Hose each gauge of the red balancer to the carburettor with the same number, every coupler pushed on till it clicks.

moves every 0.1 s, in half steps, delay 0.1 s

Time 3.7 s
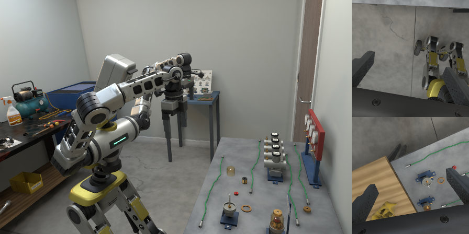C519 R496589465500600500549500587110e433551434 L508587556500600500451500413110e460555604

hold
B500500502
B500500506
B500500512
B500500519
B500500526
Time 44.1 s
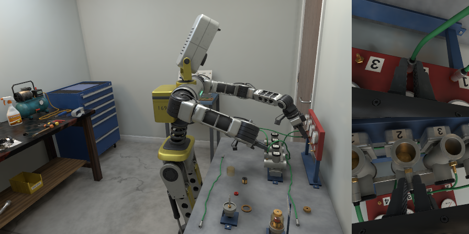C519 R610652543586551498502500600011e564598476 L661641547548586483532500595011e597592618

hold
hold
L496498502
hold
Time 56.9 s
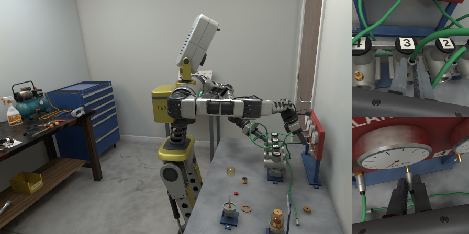C519 R651641529547587484469500405011e572579491 L616649562571550450443500418011e578599658

R512500496 L498516500502500504500
R512500496
hold
hold
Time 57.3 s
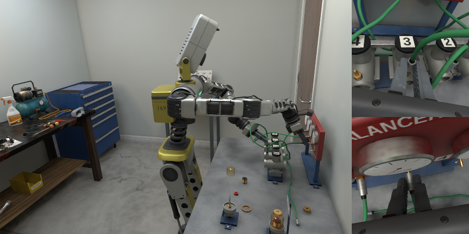C519 R653641528547587484468500405011e572579493 L616650561571549450443500418011e578600657

R516500494498500496500 L498522502502500506500
R524500492498498494500 L498530502
R530500490 L498534500504500508500
R536500488498500492500 L498542500506500510500e508502490
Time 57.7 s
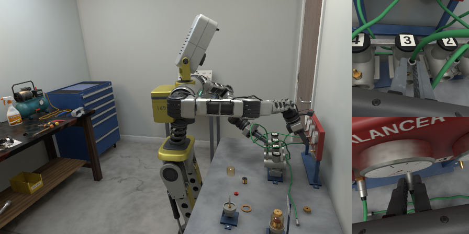C519 R653641528547587484469499405011e572580493 L616651561572549450443500418011e577601657

R536500488 L498546502506500512500
R536500488 L498550502
R536500488500500490500
R534500488 L498540502
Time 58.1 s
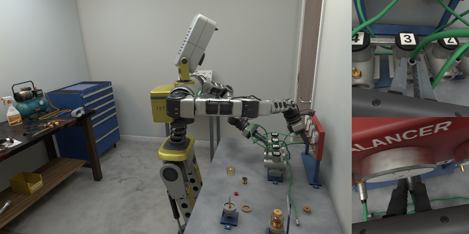C519 R654641528547587484469499405011e572580496 L616652561572549451443501418011e578601656

R524500492500500494500 L496528502504502510500
R512500496500500496500 L498514502502502508500
R500500500502500498500 L498502502500500506500
R492500502 L498492502500500502500
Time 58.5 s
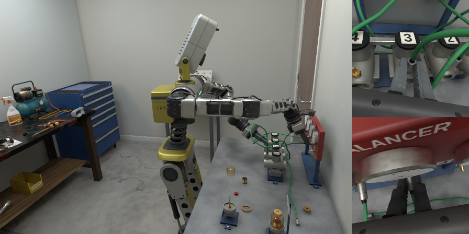C519 R654641528547587484469499405011e572580494 L616652561571549450442500418011e578601657

R492500502500500500500 L498490502
hold
hold
R498498500500500500500 L498498500500500500500
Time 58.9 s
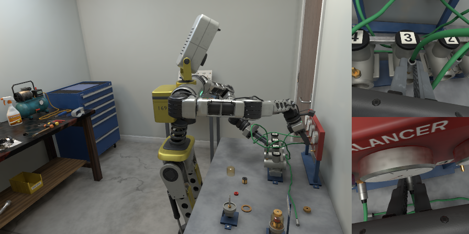C519 R654641528548586484469500405011e572580492 L616652561570551450442500418011e578600657

hold
hold
R496498502 L496498502
R498498500 L498500500
hold
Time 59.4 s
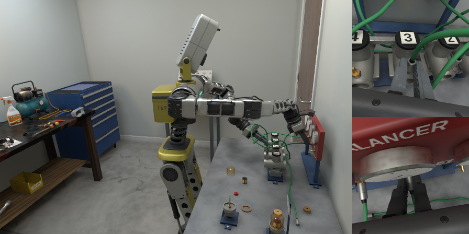C519 R654641528548586484469500405011e572580493 L616652561570551450442500418011e578600657

hold
hold
R498500500500500500515 L498500500500500500515
hold
hold
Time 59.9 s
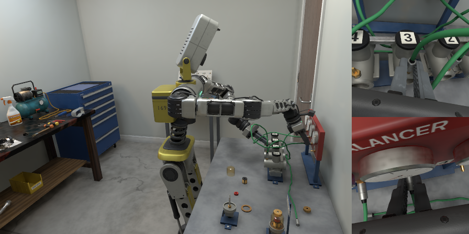C519 R654641528548586484469500405014e572580493 L616652561570550450442500418018e578600657

L502500500
R498496500 L500498502
R486482504500502502500 L496484504
R474464508500504502500 L490472508
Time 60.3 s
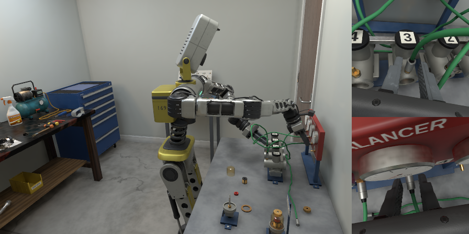C519 R654641528548586484469500405026e572579492 L616652561570551450442500418026e577600657

R464444510500510500500 L488468510500500498500
R456428510500518500500 L486466510
R448416508500526500500 L484458510
R442412500500534500500 L488448510
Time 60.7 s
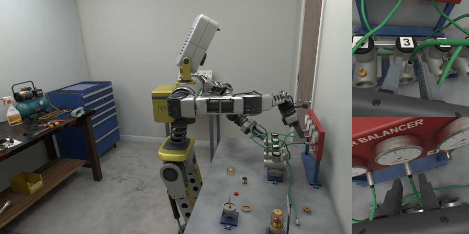C519 R646629530546587481462500408026e571573488 L613645563571550450442500418026e576597660

R436422472500542502500e490448480 L500442504
R434440442500548502500e484458462 L514440498
R440468416500548500500e478474444 L522438494502500504500
R446494402500544500500e474490434 L522440494506502510500
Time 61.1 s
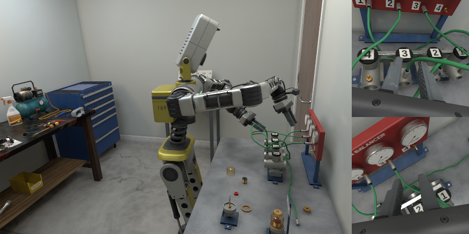C519 R633613524539587468436500423026e569562483 L613633565571550450442500418026e576592663

R450506394500542502500e472502432 L512446500512502516500
R454510392500542502500e468506432 L498456506516504522500
R454512392500540502500e464504434 L482466510518506526500
R454512394500540502500 L472476516520506528500
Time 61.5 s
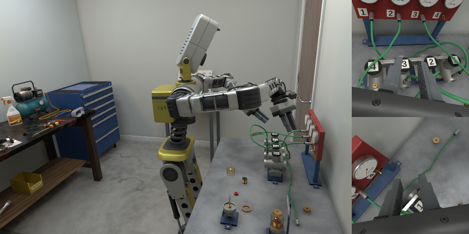C519 R622613502527587458415501447026e563561468 L615621564564561453441500420026e579581662

R454512396498540500500 L462480518520506528500
R454512396498538500500e478504468 L458480518518506528500e502460498
R456510396500538500500e452508446 L460478516518508528500
R454510396502538500500e448512446 L468476508516510524500
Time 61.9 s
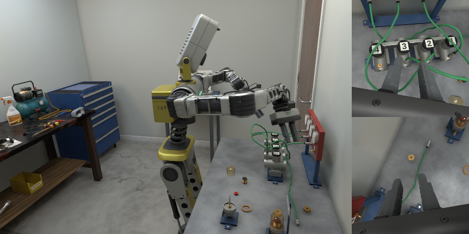C519 R612615479513586451403500474026e554563455 L608616568547579460437499422026e579572662

R454516396500540500500e452514454 L484476484504516512500
R460524400498540502500e456516462 L500478466490520498500
R472542408500538502500e470522474 L508484460482518488500
R484564420500534500500e482528484 L510490460478516482500
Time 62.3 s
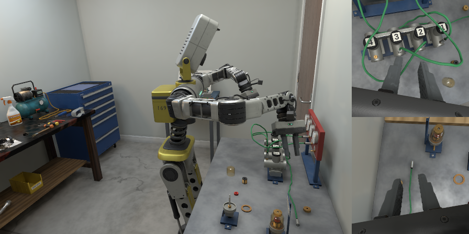C519 R602619456498587450400500504026e543566445 L604610566535584459429495430026e581568660

R500584440498528500500e504534500 L510492462478516480500
R514598464498520500500 L510492462478514478500
R520606480500514500500 L510492462476514480500
R516608486500510498500 L508492464478514482500
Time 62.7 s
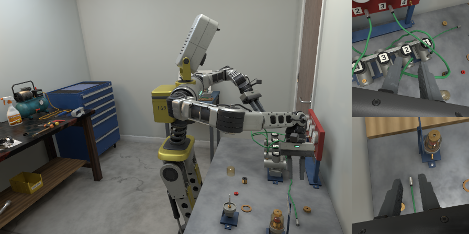C519 R602636443487587452403500526026e543573444 L606608557541570442420496440026e580572661

R512606490500506498500 L506490468480512482500
R508600494500504500500 L504492472482510484500
R504580500 L504494480486508488500
R502556502 L504496486492506492500
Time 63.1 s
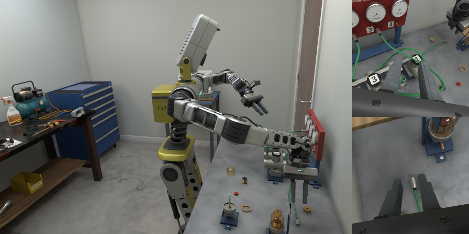C519 R604659440483587453405499532026e548585449 L608606550543555428415499448026e580576661

R500528500 L502498494496504496500
R500508500 L500500498
hold
hold
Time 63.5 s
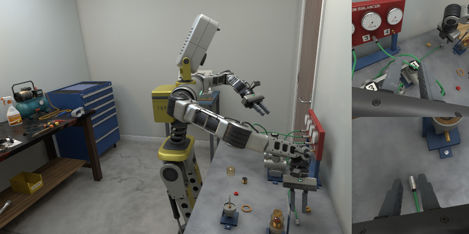C519 R605667440484587453405500532026e549589451 L608606548543550425413500451026e580578661

R500514500e504500504
R502530500
R502540502
R502542502
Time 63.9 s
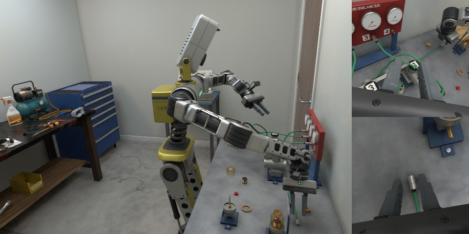C519 R605671440484587453405500532026e550590453 L608606548543550425413500451026e580578661

R500540500
R500534502
R500520500
hold
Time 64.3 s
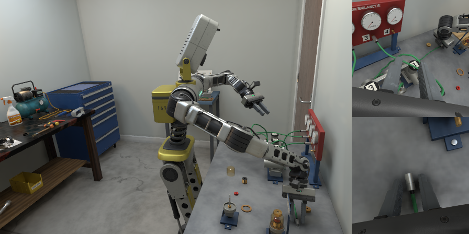C519 R605679440484587453405500532026e552596456 L608606548543550425413500451026e580578661

R500500500
hold
R500500500500500500474 L500500500500500500514
hold
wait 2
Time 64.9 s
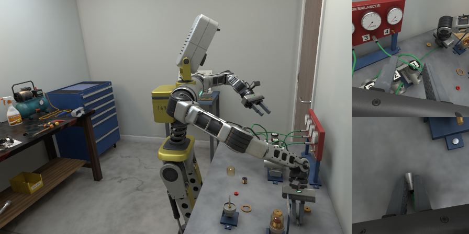C519 R605680440484587453405500532012e552596456 L608606548543550425413500451040e580578661

R500496500
R500478500 L500500496
R498456498498500496500 L500502492
R496434486496500490500 L500502488
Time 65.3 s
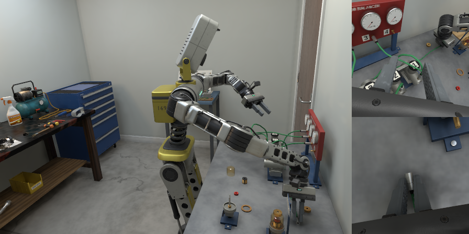C519 R605676440484587453405500532011e552595455 L608606547543550425413500451040e580578661

R492418474494500484500 L498502484
R490408466494500478500e450442444 L498502480
R486406462492500476500e444442448 L498502480
R486406460492500474500 L498502476
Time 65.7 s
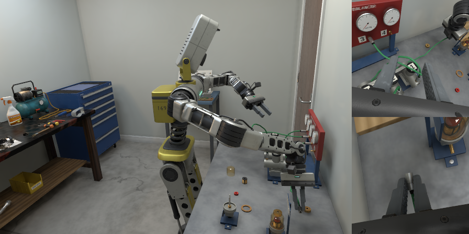C519 R603658434497586449406515531011e543584445 L608606544543550425413500451040e583579658

R486406460492500474500 L498502474
R488404460490500474500 L498504472
R488404460490500474500 L498504470
R488404460492500474500 L498504468
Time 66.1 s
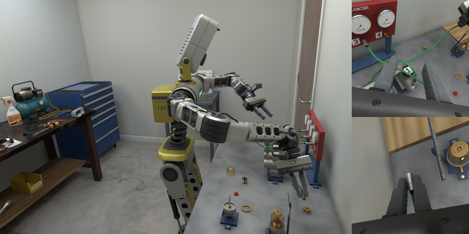C519 R600637426514581443411536529011e528575435 L607607538543550425413500451040e587580652

R486404458492502474500 L498504468
R486404458490502474500 L498504470e516504468
R486404460490500474500 L498506470e516500468
R486402460490500474500 L496504468
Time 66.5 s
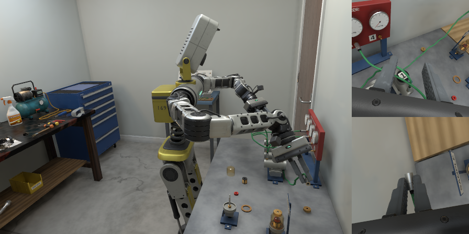C519 R597616417529573438420555527011e514571431 L607608531543550425413500451040e591582645

R486402460490500474500 L498504468
R488402462492500474500 L498504470
R488402464492500472500 L498504470
R490398472490500474500 L496504468
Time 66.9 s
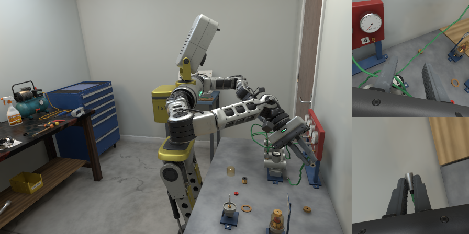C519 R594594408543561433433571522011e502570429 L607609524543550425413500451040e594583637

R494396486490500474500 L496504468
R502398512492500476500e496482502 L498504470
R510406534494500480500 L498506470
R520420558494500486500 L498506470
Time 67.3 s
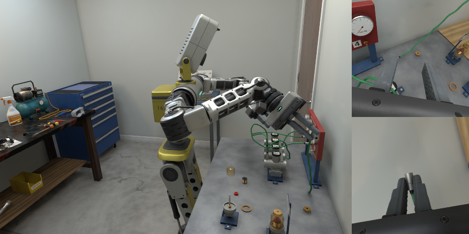C519 R593572408553548430448583517011e497568429 L606610517543550425413500451040e596584630

R526438576496500492500 L498506470
R530454586498500496500 L498508470
R532464592500500498500e566460516 L498510470
R532464592e568454522 L498514472
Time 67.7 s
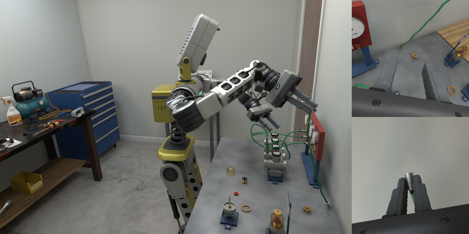C519 R599559425556543429452587515011e508562431 L606612510543550425413500451040e597586623

R530460590 L498516474
R526446578 L498520476
R522430564 L498522478e500510478
R514414544 L496524482e498512480
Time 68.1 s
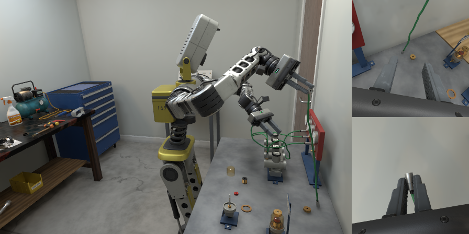C519 R605548443555543429453587516011e523552437 L605616504543550425413500451040e597589617

R508402526 L498522488e498512490
R504396512 L498524492
R502396506 L500522496
R502398504 L500520498
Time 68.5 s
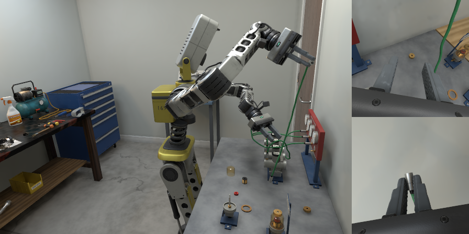C519 R607527448555544429452586516011e530541445 L605621502543550425413500451040e597592614

R502402506e508448542 L500516498
R500420504 L500512500
R500440502 L500510500
R502468500 L500506500
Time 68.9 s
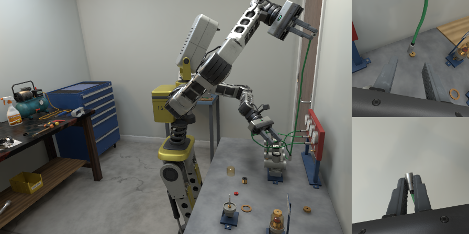C519 R607508449555544429452586516011e532530453 L605624502543550425413500451040e596594614

hold
hold
hold
hold
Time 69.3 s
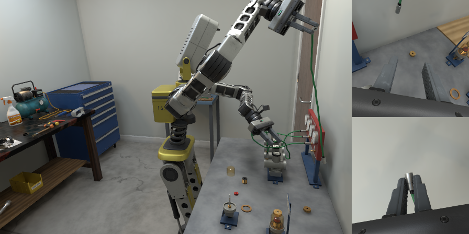C519 R607505449556543429453587515011e533528456 L605625502543550425413500451040e596595614

hold
hold
hold
hold
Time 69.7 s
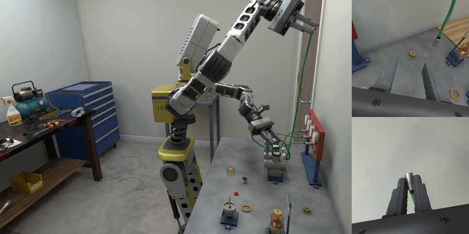C519 R607505449556543429453587515011e533528456 L605625502543550425413500451040e596595614

hold
hold
hold
hold
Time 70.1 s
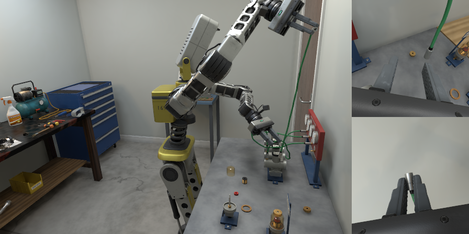C519 R607505449556543429453587515011e533528456 L605625502543550425413500451040e596595614

hold
hold
hold
hold
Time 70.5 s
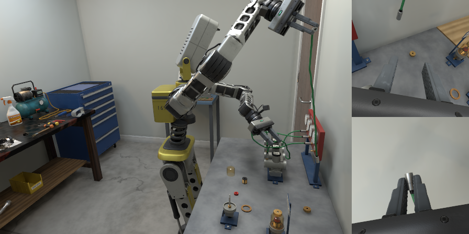C519 R607505449556543429453587515011e533528456 L605625502543550425413500451040e596595614

hold
hold
hold
hold
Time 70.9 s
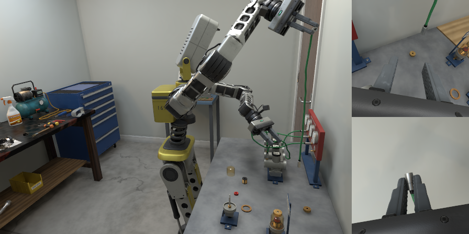C519 R607505449556543429453587515011e533528456 L605625502543550425413500451040e596595614

hold
hold
hold
hold
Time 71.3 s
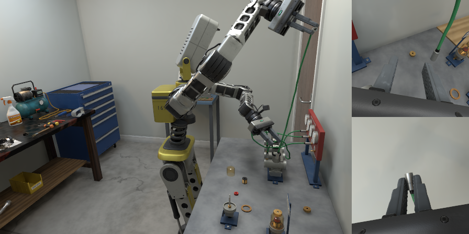C519 R607505449556543429453587515011e533528456 L605625502543550425413500451040e596595614

hold
hold
hold
hold
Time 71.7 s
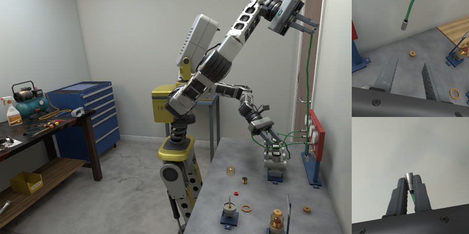C519 R607505449556543429453587515011e533528456 L605625502543550425413500451040e596595614

hold
hold
hold
hold
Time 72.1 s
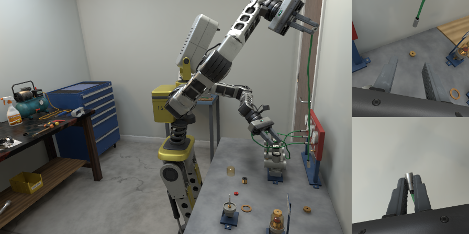C519 R607505449556543429453587515011e533528456 L605625502543550425413500451040e596595614

hold
hold
hold
hold
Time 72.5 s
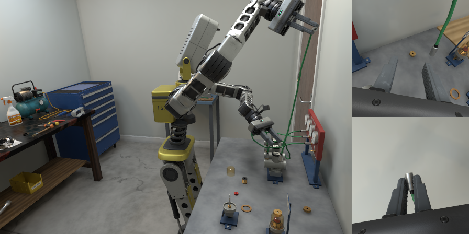C519 R607505449556543429453587515011e533528456 L605625502543550425413500451040e596595614

hold
hold
hold
hold
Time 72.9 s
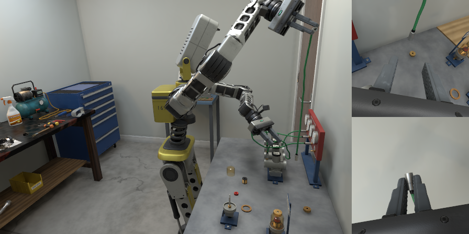C519 R607505449556543429453587515011e533528456 L605625502543550425413500451040e596595614

hold
hold
hold
hold
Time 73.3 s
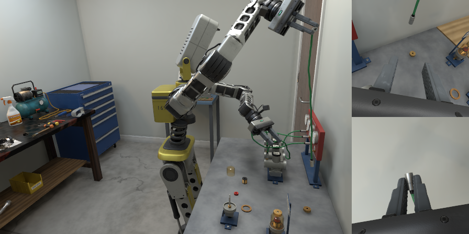C519 R607505449556543429453587515011e533528456 L605625502543550425413500451040e596595614

hold
hold
hold
hold
